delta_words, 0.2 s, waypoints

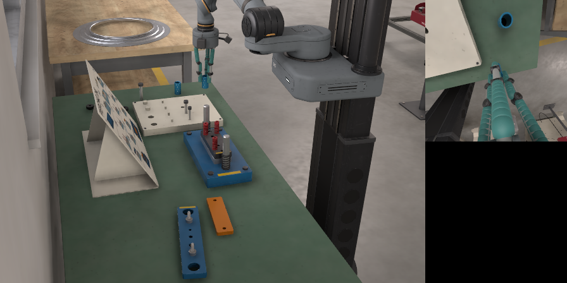R -24 805 1977, -1 100 -1, -72 0 69, 26. Base. Camera 879, 0 48 88, 100 -1 0

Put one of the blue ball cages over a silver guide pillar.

R right 5 up 26 near 40 cw 1 tipright 1 close 5
